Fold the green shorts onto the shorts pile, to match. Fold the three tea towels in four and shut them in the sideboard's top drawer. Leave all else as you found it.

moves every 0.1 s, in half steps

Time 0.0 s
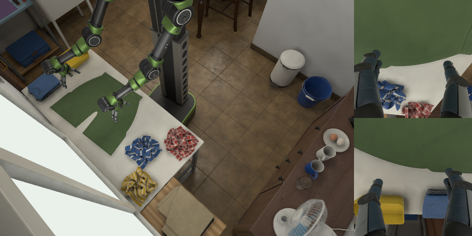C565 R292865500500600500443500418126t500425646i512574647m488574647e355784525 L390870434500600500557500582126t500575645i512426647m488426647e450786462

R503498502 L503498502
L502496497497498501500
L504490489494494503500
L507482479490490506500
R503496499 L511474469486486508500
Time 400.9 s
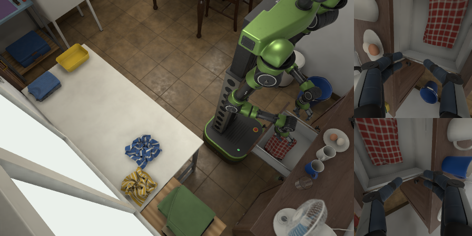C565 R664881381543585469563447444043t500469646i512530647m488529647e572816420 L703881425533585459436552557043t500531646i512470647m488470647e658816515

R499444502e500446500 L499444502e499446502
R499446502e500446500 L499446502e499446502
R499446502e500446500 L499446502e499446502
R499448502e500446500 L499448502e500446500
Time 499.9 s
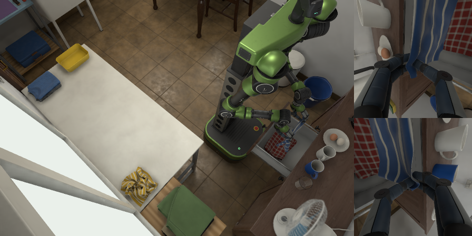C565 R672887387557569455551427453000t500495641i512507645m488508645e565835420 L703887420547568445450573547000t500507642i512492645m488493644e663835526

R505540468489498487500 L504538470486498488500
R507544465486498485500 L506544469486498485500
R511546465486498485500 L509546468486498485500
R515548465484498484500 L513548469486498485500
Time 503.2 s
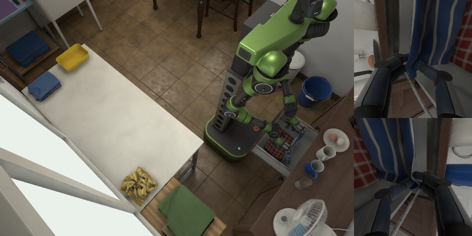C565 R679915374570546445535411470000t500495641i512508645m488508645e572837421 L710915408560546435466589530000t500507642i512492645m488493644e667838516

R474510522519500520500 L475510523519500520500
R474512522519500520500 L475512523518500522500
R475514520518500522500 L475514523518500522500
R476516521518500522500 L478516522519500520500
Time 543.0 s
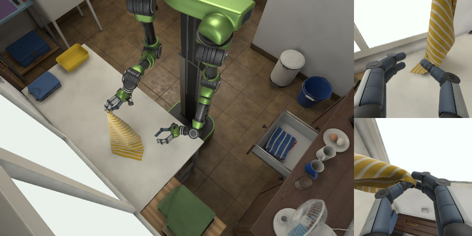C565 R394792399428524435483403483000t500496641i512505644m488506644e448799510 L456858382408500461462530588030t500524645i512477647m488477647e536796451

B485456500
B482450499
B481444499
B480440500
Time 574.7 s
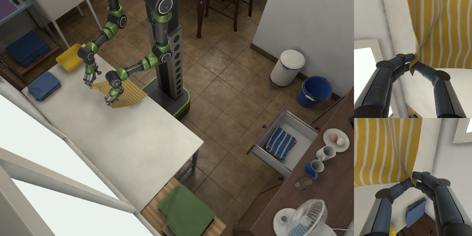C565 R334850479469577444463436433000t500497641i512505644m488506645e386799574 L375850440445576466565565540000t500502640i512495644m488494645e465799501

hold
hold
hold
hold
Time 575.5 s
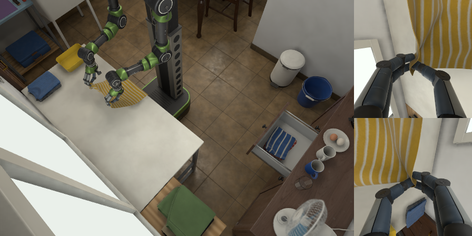C565 R334850479469577444463436433000t500497641i512505644m488506645e386799574 L374850440445576466565565540000t500502640i512495644m488494645e465799501

hold
hold
hold
hold
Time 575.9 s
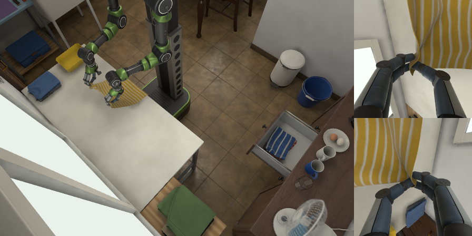C565 R334850479469577444463436433000t500497641i512505644m488506645e386799574 L374850440445576466565565540000t500502640i512495644m488494645e465799501

hold
hold
hold
hold
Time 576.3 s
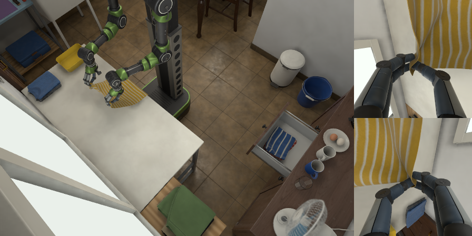C565 R334850479469577444463436433000t500497641i512505644m488506645e386799574 L374850440445576466565565540000t500502640i512495644m488494645e465799501

hold
hold
hold
hold
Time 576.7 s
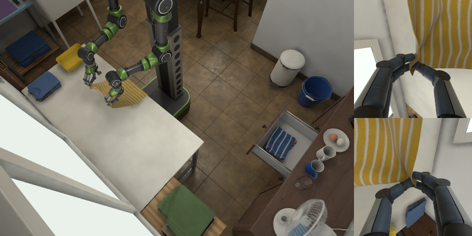C565 R334850479469577444463436433000t500497641i512505644m488506645e386799574 L374850440445576466565565540000t500502640i512495644m488494645e465799501

hold
hold
hold
hold
R497504498 L498504496
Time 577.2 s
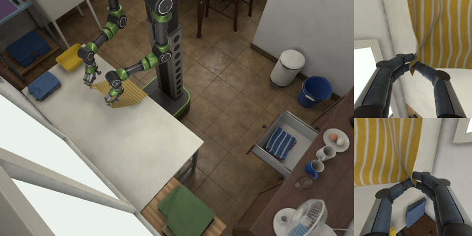C565 R334850479469577444463436433000t500497641i512505644m488506645e386799574 L374850440445576466565565540000t500502640i512495644m488494645e465799501

R492512493 L493512492
R485520487501500498500 L487520486501500498500
R480528479 L481528480
R474534473503498499500 L478534474502500497500
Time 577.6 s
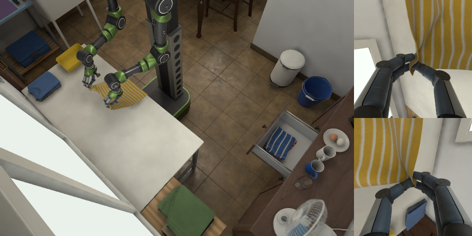C565 R332854476469577444462436433000t500497641i512505644m488506645e385798571 L372854437445577467566564540000t500502640i512495644m488494645e462799499

R470536471503498499500 L476536470
R469536470503498499500 L472536468502498497500
R468534468504500498500 L470534469
R468532468 L469530466
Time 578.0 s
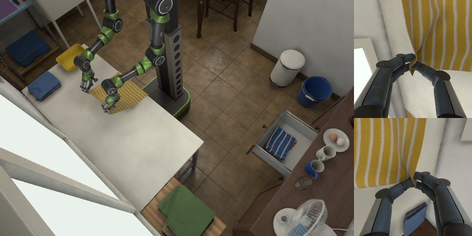C565 R326860470471578445462438431000t500497641i512505644m488506645e380797564 L367860432447578467566562541000t500502640i512495644m488494645e456797494

R466528467503500499500 L469528466502500497500
R464526466503498499500 L467526465
R465524464503498499500 L467524465502500497500
R464522463504498498500 L466522462502500497500
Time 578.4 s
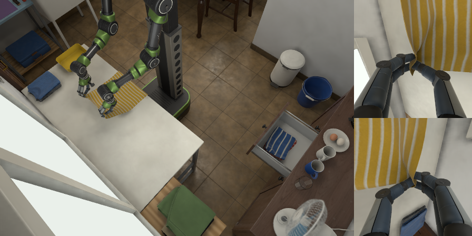C565 R320865464471579446462439430000t500497641i512505644m488506645e375794555 L361865425448579468567561542000t500502640i512495644m488494645e448795488

R464520463504500498500 L466520462503500495500
R465516464504500498500 L466516462
R469512466504500498500 L469514466502500497500
R475508472 L474510473500500496500
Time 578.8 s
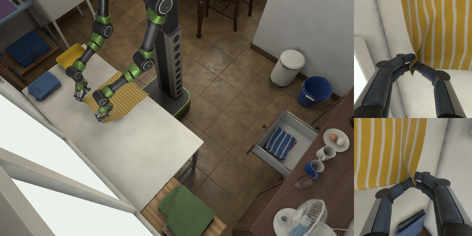C565 R314868458473581448462442428000t500497641i512505644m488506645e368790546 L356868419450581469569559543000t500502640i512495644m488494645e439790481

R481504480503500499500 L481506480
R490502490 L490502490
hold
hold
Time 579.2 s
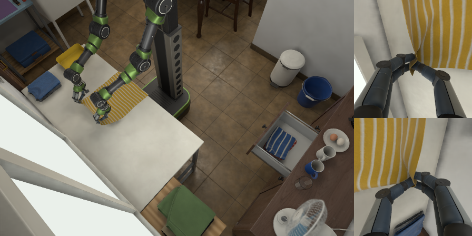C565 R312869456473582449462442428000t500497641i512505644m488506645e365787541 L354869417451582469570558543000t500502640i512495644m488494645e434788477

hold
hold
hold
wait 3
R500498500
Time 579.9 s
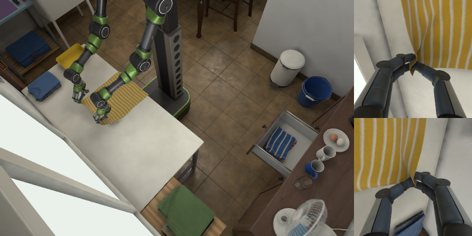C565 R312869456473582449462442428000t500497641i512505644m488506645e365787541 L354869417451582469570558543000t500502640i512495644m488494645e434788477

R497500498 L500498500
R494500494
R493500492 L499498497502500501500
R493500489 L500498496
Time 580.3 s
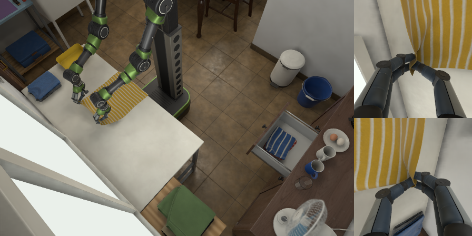C565 R311869454473582449462442428000t500497641i512505644m488506645e364785540 L353869416451582470570558543000t500502640i512495644m488494645e434787477

R493500489 L499498495
R493500489
R492500491 L499500497500498500500
R494500494
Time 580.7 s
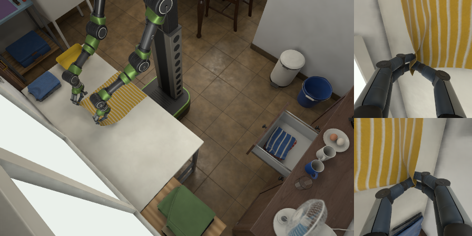C565 R309870452473582449462442428000t500497641i512505644m488506645e362783537 L353869415451582470569558544000t500502640i512495644m488494645e433787476

R496498495
hold
hold
L502498501
R502498501
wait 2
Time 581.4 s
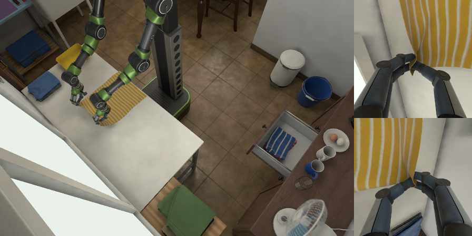C565 R309870451473582449462442428000t500497641i512505644m488506645e361782535 L353869415451582469569558544000t500502640i512495644m488494645e433787476

R507492508 L504492505
R513486514 L511484509
R523476525 L519476515
R532468532502500501500 L525470521
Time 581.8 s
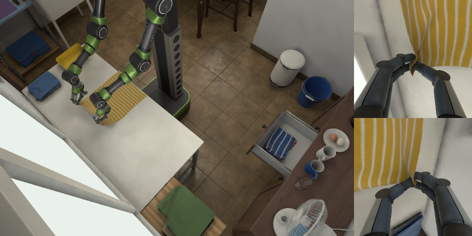C565 R310868453473582449462442428000t500497641i512505644m488506645e363785538 L354868416451582470569557544000t500502640i512495644m488494645e435788477

R539464541 L531464527500502500500
R544462544 L534464533
R547464547 L537466535
R548468548 L539470536
